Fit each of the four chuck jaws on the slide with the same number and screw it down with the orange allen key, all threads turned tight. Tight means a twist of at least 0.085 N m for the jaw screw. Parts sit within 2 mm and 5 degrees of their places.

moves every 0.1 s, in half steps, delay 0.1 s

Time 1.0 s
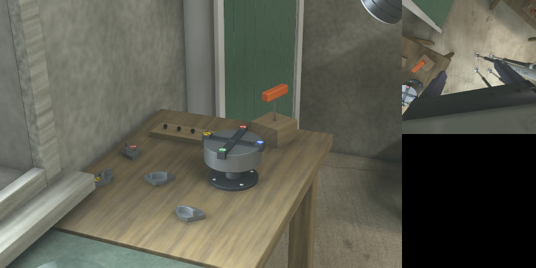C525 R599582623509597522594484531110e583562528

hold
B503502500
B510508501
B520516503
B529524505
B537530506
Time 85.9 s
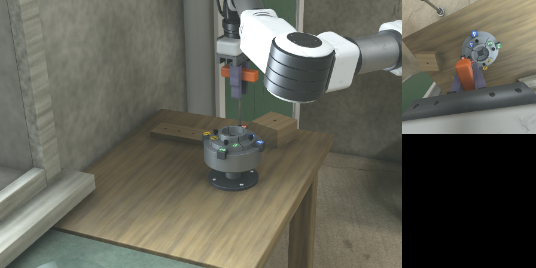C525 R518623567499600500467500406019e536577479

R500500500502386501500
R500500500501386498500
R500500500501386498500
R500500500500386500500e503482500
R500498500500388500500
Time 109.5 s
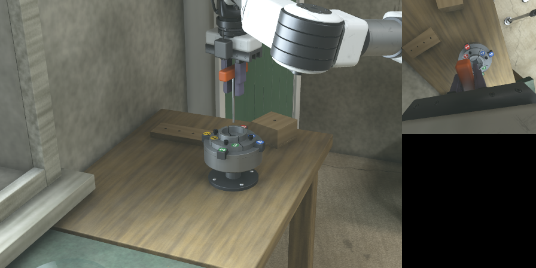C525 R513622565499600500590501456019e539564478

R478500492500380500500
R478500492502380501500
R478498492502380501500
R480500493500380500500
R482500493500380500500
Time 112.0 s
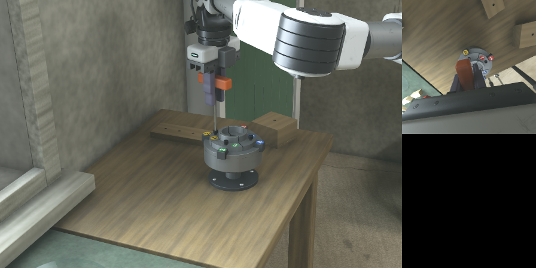C525 R504625562499600501582500558019e538569477

R502502501500612500500
R502502501500612500500
R500502500500612500500
R500502500500612500500
R500502500500612500500
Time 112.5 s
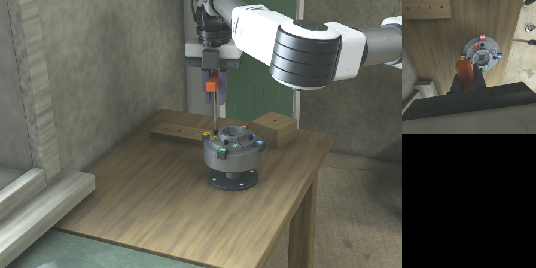C525 R504625562499600501591501459019e537574477

R500502500500614500500
R500502500500614500500
R500502500500612500500
R500502500500612500500
R500502500500612500500
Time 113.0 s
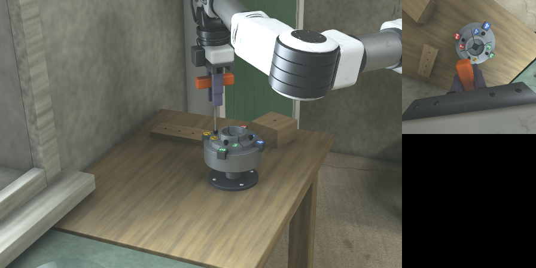C525 R505625562499600501510501400019e537578477

R500502500500612500500
R500502500500612500500
R500502500500604500500e497516503
R500502500500566500500
R499502502500526500500
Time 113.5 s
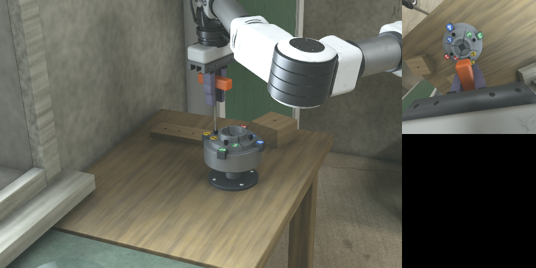C525 R505625561499600501423500436019e536581478

hold
hold
R500494500500502500500
R500488500500498500500
R500488500500458500500
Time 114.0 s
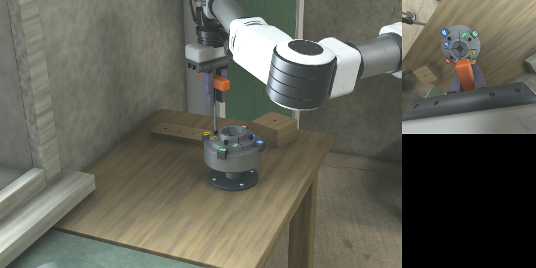C525 R505625561500600500419500441019e536580478

R500494500500412500500
R500498500500390500500
R500500500500386500500
R500500500500386500500e503490497
R502500501500388500500
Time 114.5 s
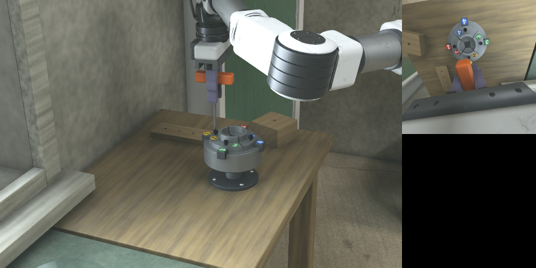C525 R504623561500600500491500400019e537576477

R502500501500388500500
R500500500500386500500
R500500500500386500500
R500498500500386500500
R500498500500386500500e503484500
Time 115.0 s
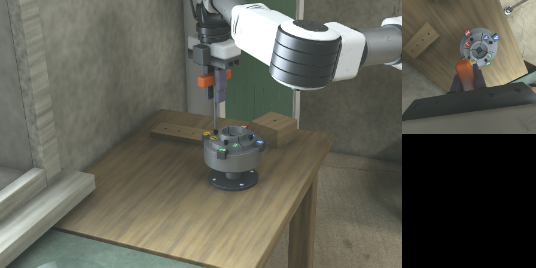C525 R505623562499600500582501442019e538571477

R500500500500386500500
R498500499500386500500
R498500499500386500500
R500500500500386500500
R500500500500386500500
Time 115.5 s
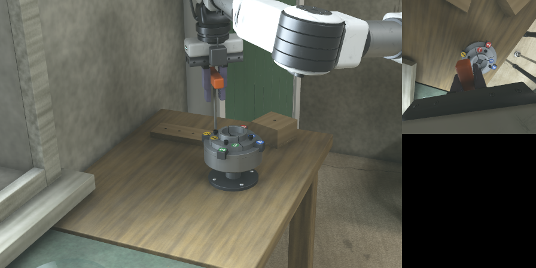C525 R504623562499600501590500543019e539565478

R500500500500386500500e505478504
R500498500500386500500
R500500500500386500500
R498500499500386500500
R500500500500386500500
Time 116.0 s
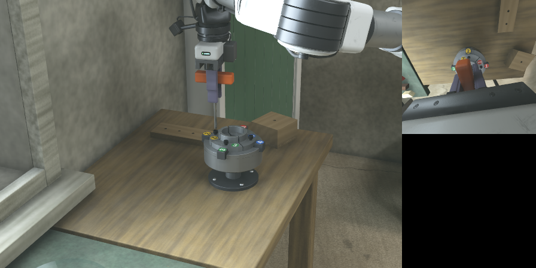C525 R504623562499600501507499600019e540558478

R501500498500386500500e506474505
R501500498500386500500e500506497
R500500500500386500500
R500502500500386500500e503486505
R500502500498396499500
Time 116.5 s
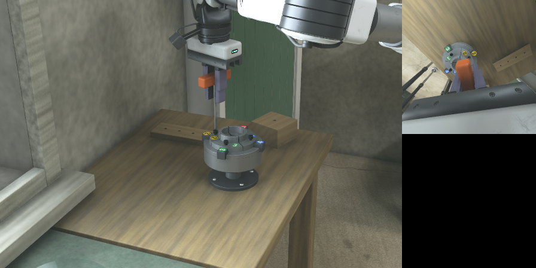C525 R504624561499600501416499555019e541554479

R500506500500448500500
R500508500500510500500
R500506500500566500500
R500502500500602500500
R500502500500616500500
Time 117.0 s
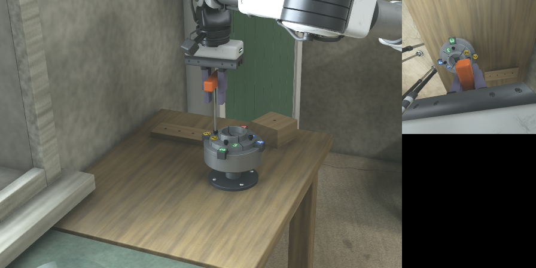C525 R504625562499600500415499553019e541556479

R500502500500618500500
R500502500500620500500e491536495
R500502500500620500500
R500502500500618500500
R500502500498618499500e496512502
